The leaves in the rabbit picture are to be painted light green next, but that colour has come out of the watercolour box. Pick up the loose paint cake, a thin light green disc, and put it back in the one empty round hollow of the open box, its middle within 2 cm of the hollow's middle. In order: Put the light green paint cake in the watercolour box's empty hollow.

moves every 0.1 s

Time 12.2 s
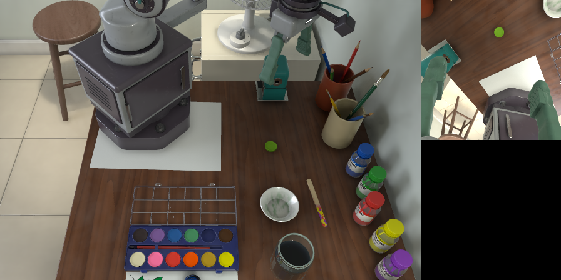C553 R538626389499600500430500428100

R500500500500500500485
R501509498500498499500
R502524495499496496472
R502538492499494494500
R503544491498493493481
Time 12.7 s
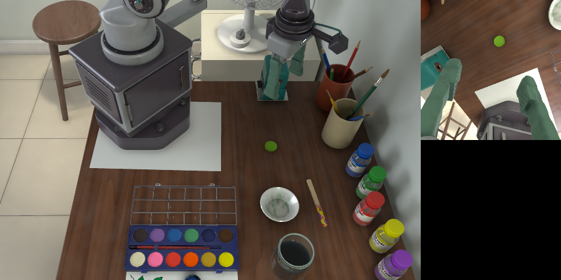C553 R538638387505600500435503424067

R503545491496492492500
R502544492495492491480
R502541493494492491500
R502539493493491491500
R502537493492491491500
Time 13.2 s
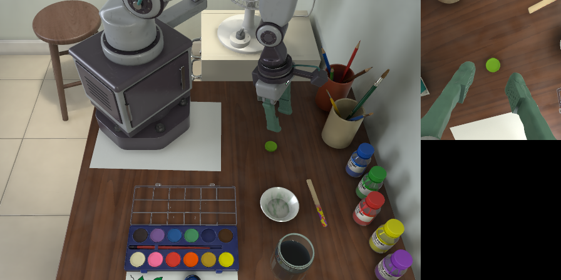C553 R539661383522597492449504414040

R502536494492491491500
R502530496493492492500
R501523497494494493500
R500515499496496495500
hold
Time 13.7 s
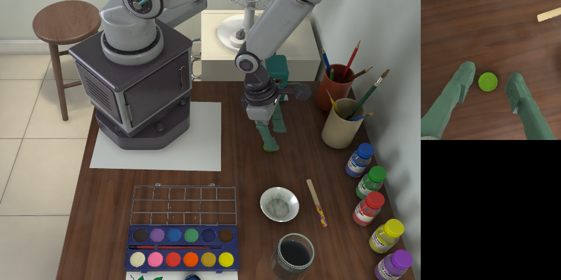C553 R540674381534593485460501408040

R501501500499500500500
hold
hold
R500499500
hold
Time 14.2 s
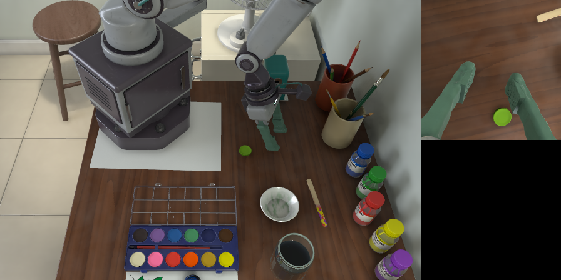C553 R540674381534593485459500409040

hold
R498501499501503500500
R496501498501508501500
R493501497501513502500
R492501497501516502500
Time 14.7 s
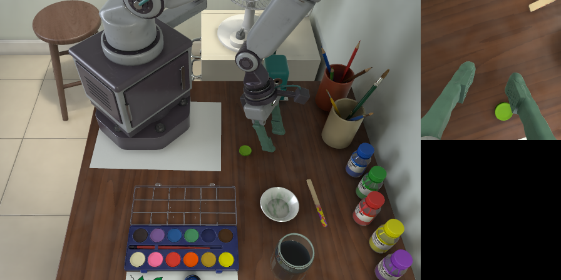C553 R538674380530594481447500415040

R491501497501517501500
R491501497500517501500
R490501496500518501500
R491501497501518501500
R490501497500517501500
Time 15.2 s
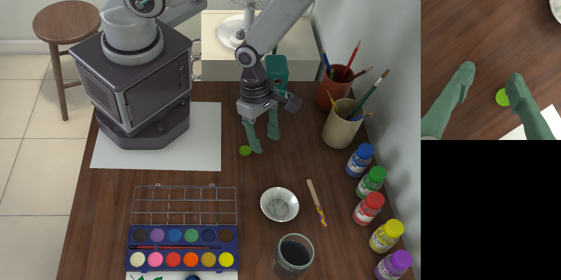C553 R533675378521594474423500437040

R491501497500517501500
R490501498500518500500
R490501498499518500500
R490501498499518500500
R491501498499517500500
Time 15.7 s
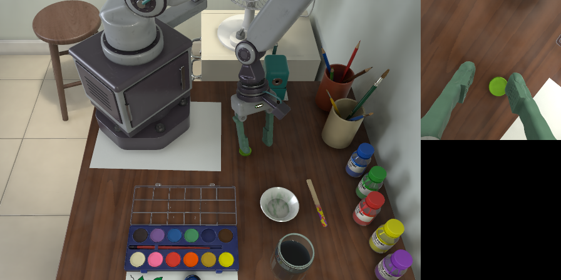C553 R528675377511594467406499466040

R490501499499517499500
R490501499498517499500
R491501499498515499500
R493501499499513499500
R496501499500508500500
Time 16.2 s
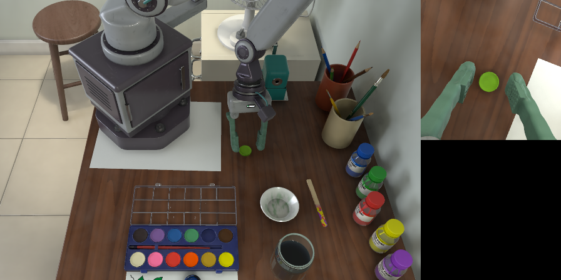C553 R523676376503593463400500492040

hold
hold
R500500500
R499504501
R499509501
R499511501
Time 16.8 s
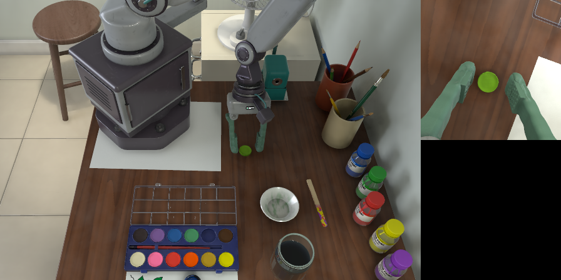C553 R523678377502593463400500493040

R500511500
R501508500
R500505500
R500503500
R500502500
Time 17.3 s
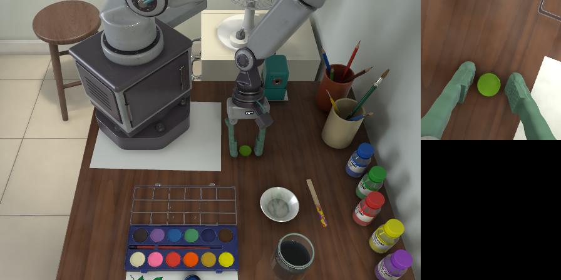C553 R523681377502593463400500493040

R500502500500500500484
hold
hold
hold
R500499500500500500496
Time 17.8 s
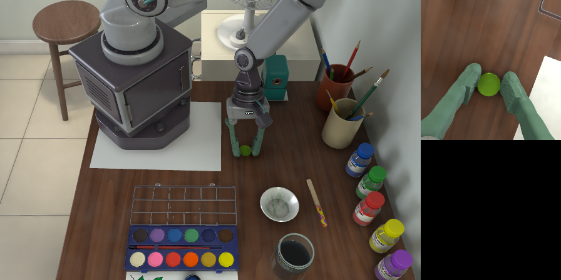C553 R523681377502593463400500493026

R500495500
R500490500
R500484500
R500485500
R500492500
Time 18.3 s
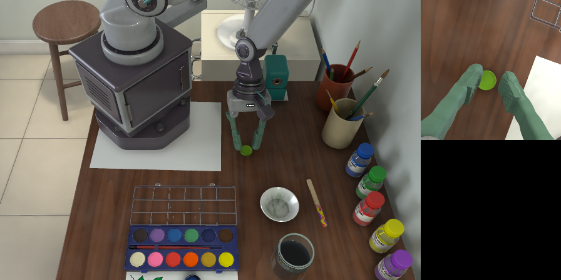C553 R523675377502593463400500493022

hold
hold
R501503500500500500518
R502505500
R502508500
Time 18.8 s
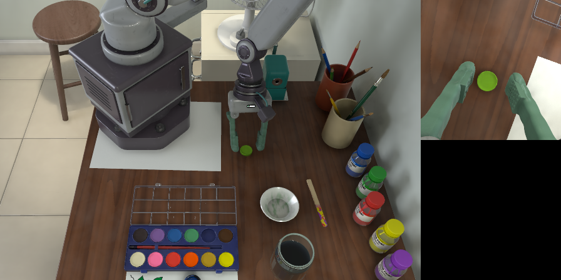C553 R523676377502593463400500493040

R501510500
R500510500
R500509500
R500508500
R500506500
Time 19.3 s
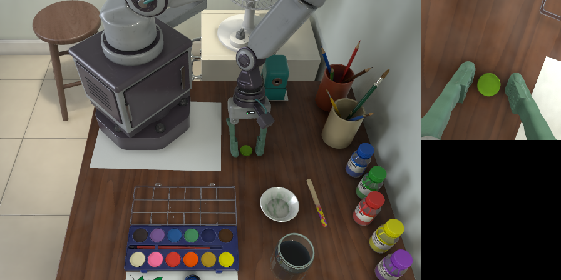C553 R523681377502593463400500493040

hold
R500503500500500500490
R500503500500500500490
R501503500500500499490
R501502500500500499494
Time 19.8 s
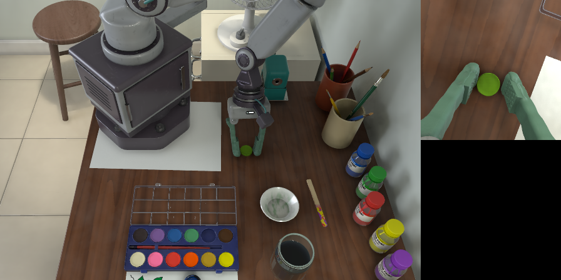C553 R523681377502593463400500493028

hold
R502502499500500500496
hold
hold
R501500500
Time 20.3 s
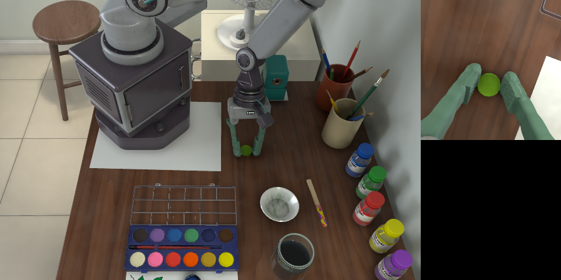C553 R523681377502593463400499493026

R501496500
R500489500
R500483500
R500484500
R500492500
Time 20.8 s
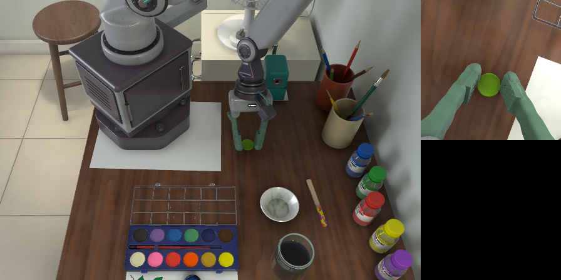C553 R523675377502593463400500493026

R499498500
hold
hold
R498494486502500500500
R495488471505499499500
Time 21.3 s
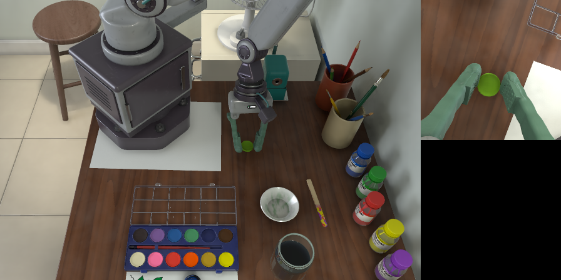C553 R523673373502594465400500493026

R492487459505497499500
R489490453504495499500
R486493450502493499500
R483496450500491499500
R480499451498489499500
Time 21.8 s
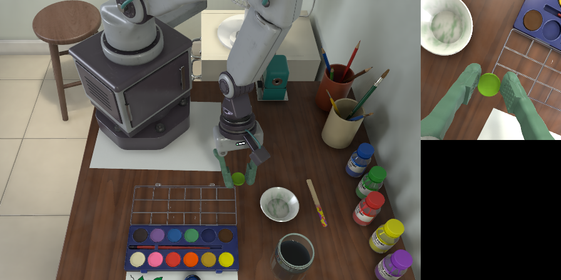C553 R516669348508596472402503481026

R477501452497488500500
R474504454495488500500
R473507458494487500500
R477509466495488501500
R484510475496491501500
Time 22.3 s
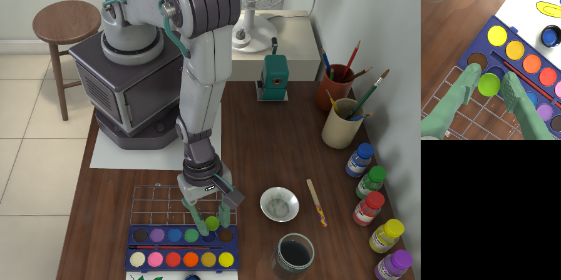C553 R504673326516593468409501459026

R491507487497496501500
R497502496
hold
R501500500500500500500
R500501500
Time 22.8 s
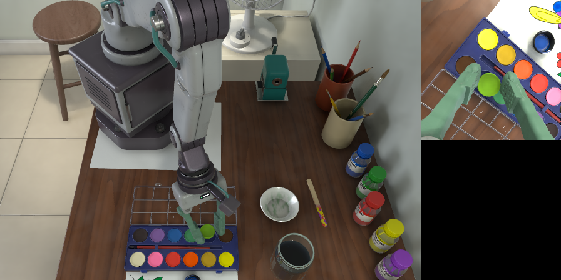C553 R502674324516593466410500457026

R501508502
R502514503
R502513502
R501508501
hold
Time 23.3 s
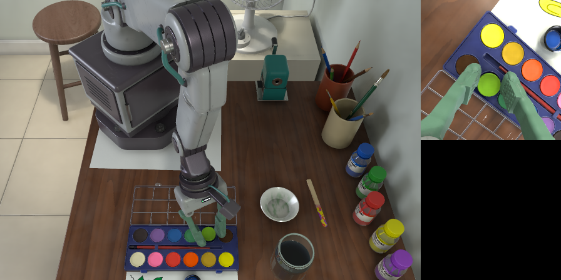C553 R503679325516593466410500457026

R500501500
hold
hold
R500500500500500500510
R500500500500500500507
hold
